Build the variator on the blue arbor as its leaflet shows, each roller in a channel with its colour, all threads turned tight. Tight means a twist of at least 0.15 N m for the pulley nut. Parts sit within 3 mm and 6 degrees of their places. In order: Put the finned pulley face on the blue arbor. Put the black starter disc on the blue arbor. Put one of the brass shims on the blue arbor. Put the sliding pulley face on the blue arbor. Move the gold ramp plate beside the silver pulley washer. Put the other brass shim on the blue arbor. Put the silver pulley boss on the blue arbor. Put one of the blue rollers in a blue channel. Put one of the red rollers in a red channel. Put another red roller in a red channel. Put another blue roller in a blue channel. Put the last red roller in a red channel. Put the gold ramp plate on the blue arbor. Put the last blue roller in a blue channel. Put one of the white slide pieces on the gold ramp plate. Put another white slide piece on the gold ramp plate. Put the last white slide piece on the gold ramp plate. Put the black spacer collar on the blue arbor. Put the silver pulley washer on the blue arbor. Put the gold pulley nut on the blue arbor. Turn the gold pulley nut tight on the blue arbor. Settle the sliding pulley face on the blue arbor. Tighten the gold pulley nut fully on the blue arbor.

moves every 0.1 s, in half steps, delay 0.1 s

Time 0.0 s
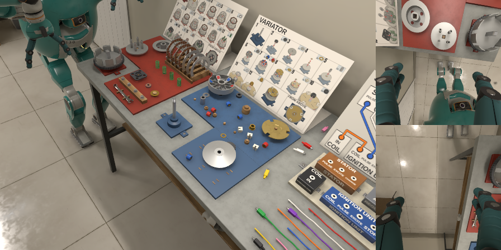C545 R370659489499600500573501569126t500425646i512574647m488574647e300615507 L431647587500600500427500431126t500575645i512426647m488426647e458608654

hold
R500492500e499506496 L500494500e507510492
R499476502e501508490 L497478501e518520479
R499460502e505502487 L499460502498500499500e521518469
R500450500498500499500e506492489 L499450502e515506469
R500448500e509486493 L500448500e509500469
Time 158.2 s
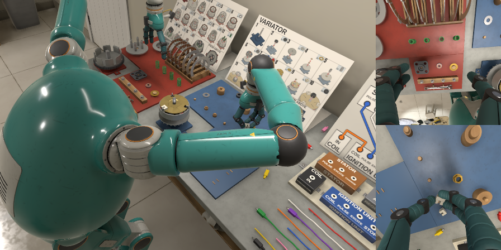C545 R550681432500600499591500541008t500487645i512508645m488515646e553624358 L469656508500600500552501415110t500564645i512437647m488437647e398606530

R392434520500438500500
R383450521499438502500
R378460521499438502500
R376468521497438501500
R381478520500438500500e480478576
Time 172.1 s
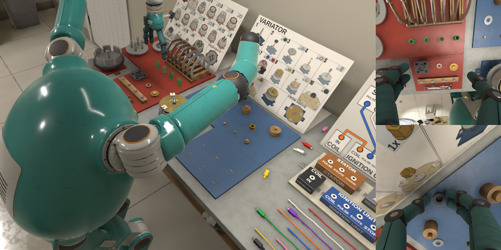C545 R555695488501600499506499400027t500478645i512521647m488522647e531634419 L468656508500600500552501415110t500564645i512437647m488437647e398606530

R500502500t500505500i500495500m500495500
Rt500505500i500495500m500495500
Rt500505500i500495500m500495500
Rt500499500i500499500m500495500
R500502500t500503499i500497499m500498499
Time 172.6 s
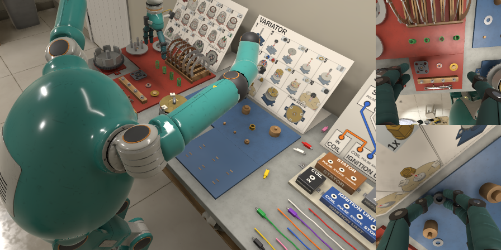C545 R555695488501600499506499400017t500482646i512517647m488516647e531633418 L468656508500600500552501415110t500564645i512437647m488437647e398606530

Rt500506497i500495498m500496498
Rt500509497i500494498m500496498
hold
R500498500
R500492500m500495498
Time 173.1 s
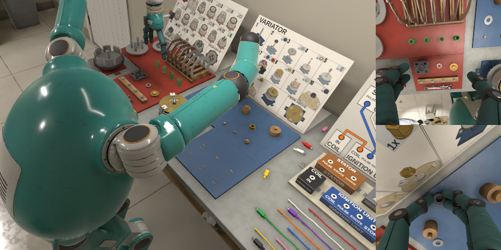C545 R555695488501600499506499400016t500483645i512516647m488516646e531633418 L468656508500600500552501415110t500564645i512437647m488437647e398606530

R498476499
R492460497
R470440481
R445426464e538438439
R427422449
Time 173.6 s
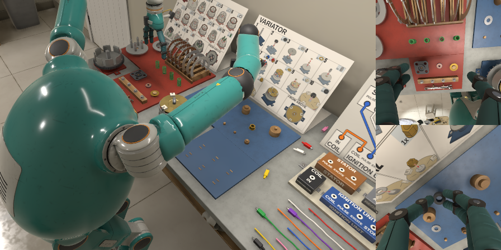C545 R551685486501600499506499400016t500483645i512516647m488516646e533628415 L469656509500600500552500415110t500564645i512437647m488437647e398606530

R413428440
R403440437
R396452432
R393462429
R391470429
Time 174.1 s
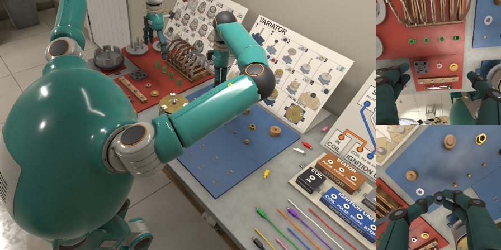C545 R526669469501600500506500400016t500483645i512516647m488516646e541613398 L469656508500600500552500415110t500564645i512437647m488437647e398606530

R391476429e500464470
R391478431e493460478
R396480432
R407484438
R431494455
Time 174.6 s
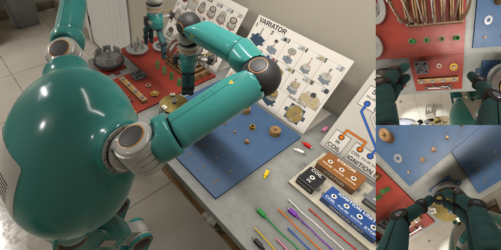C545 R498663451502600500506500400016t500483645i512516647m488516646e541604391 L468656508499600500552501415110t500564645i512437647m488437647e398606530

R455506472
R477508488
R492502497
hold
hold
hold
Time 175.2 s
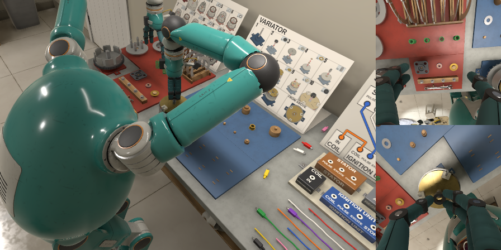C545 R489663446501600499506499400016t500483645i512516647m488516646e539601391 L469656508500600500552501415110t500564645i512437647m488437647e398606530

R500504500499498497500
R500510500
R499512502499500496500
R500512500499500496500
R500510500
R500510500
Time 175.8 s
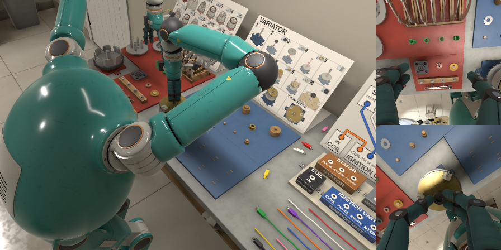C545 R489665446504600499507498400016t500483645i512516647m488516646e538602393 L469656508500600500552501415110t500564645i512437647m488437647e398606530

R500510500
R500510500
R500512500
R500512500i500493498m500496499
R500510500
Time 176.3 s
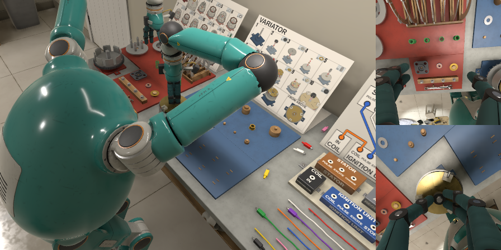C545 R489668446504600499507498400016t500483645i512516647m488516646e539603394 L469656508500600500552501415110t500564645i512437647m488437647e398606530

R500510500
hold
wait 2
Li500499500m500499500
Lt500503501i500496500m500496500
Lt500507501i500492500m500492500
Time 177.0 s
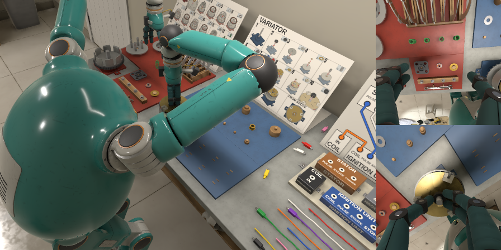C545 R489670446504600499507498400016t500483645i512516647m488516647e539604394 L469656508500600500552501415111t500564645i512437647m488437647e398606530

Lt500508500i500491500m500491500
Lt500507500i500493500m500493500
hold
Lt500502500
hold
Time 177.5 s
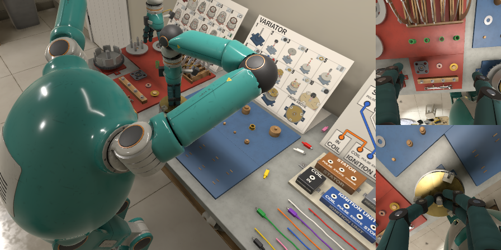C545 R489670446504600499507498400016t500483645i512516647m488516647e539604394 L469656508500600500552501415126t500575646i512426647m488426647e398606530

hold
Rt500503499i500497499m500498500 L512486496500502500500t500492500i500508500m500508500
Rt500499500i500499500m500499500 L529476491500504500500t500488500i500512500m500512500
Rt500498500i500502500m500501500 L560480478500504500500i500511499m500511499
R500498500t500497500i500503500m500503500 L590494467500504500500t500491499i500510499m500510499
R500480500t500497500i500504500m500504500 L609502459500504500500t500493500i500511500m500511500
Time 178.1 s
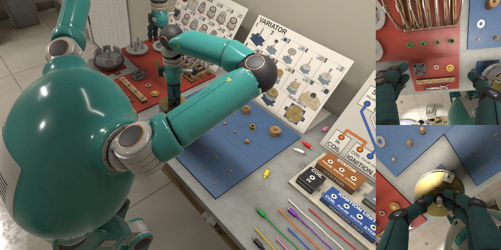C545 R489670446504600499507498400018t500481646i512517647m488516647e539604394 L475652506500600500550500414110t500564646i512437647m488437647e406604529

R505458498t500495500i500506500m500506500 L618504458500504500500t500494500i500512500m500512500e619490469
R522444486 L621506457501506498500t500494500i500512500m500512500e618492458
R542442470499500502500 L619512456501506498500t500494500i500512497m500512497
R569460452e527494414 L607540461501504498500t500493500i500512492m500512492
R593482439e533506393 L590570467501504498500t500492500i500513486m500513486
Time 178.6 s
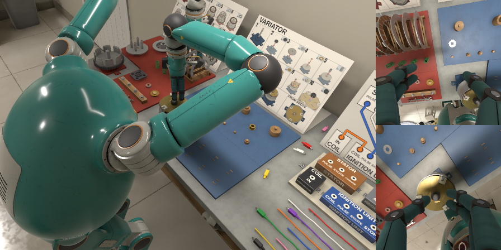C545 R494659443504600499507498400030t500476646i512523647m488523647e540600387 L506654495499600500546501411083t500554646i512454646m488454646e437603520

R604496432499500502500 L555600481501504498500t500491498i500512487m500512487
R603498430 L526618492501504498500t500491494i500510492m500510492
R602496432 L511618499501504498500t500491490i500509496m500509496
R601496433500500500500 L504610499499506497500t500490487i500503499m500503499
R597498434e494518407 L503586499t500488489i500504500m500504500
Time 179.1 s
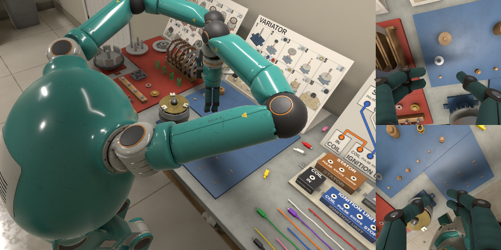C545 R520657425502600499507499400030t500476646i512523647m488523647e547605357 L520680490499600501543501410052t500541641i512472631m488472631e451616516

R587500439499500502500e489514422 L503560499500504500500t500490493i500502500m500502500
R566500455e490510444 L501530498t500492497
R546502469 Lt500498501
R524500485 Lt500505503i500502499m500502499
L499500502t500498500i500501500m500501500
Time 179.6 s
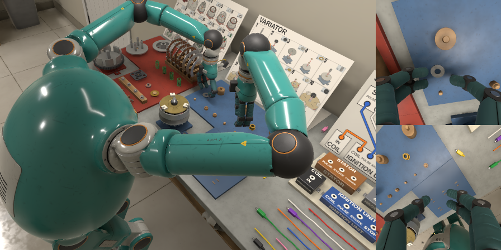C545 R540656411500600499507499400030t500476646i512523647m488523647e545609338 L521693490500600500540501408035t500527630i512476631m488476631e453622517

hold
Li500499500m500499500
hold
hold
L499510502
L499518502501502498500
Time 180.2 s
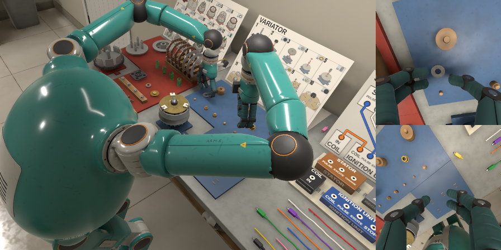C545 R541656410500600499507499400030t500476646i512523647m488523647e545610338 L521693490500600500540501408033t500526630i512476631m488476630e453623517

L500522500
L500520500
L500516500
L500510500
L500506500
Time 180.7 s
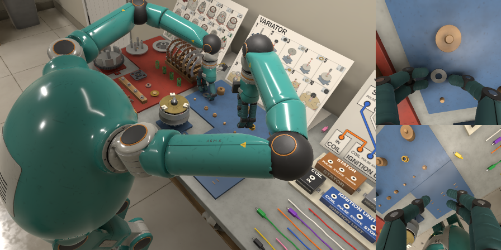C545 R541656410500600499507499400030t500476646i512523647m488523647e545610338 L520698490500600501539501408033t500526630i512476631m488476630e453625518

hold
hold
Lt500496500i500505500m500505500
hold
Lt500496500i500505500
Lt500497500i500505500m500505500
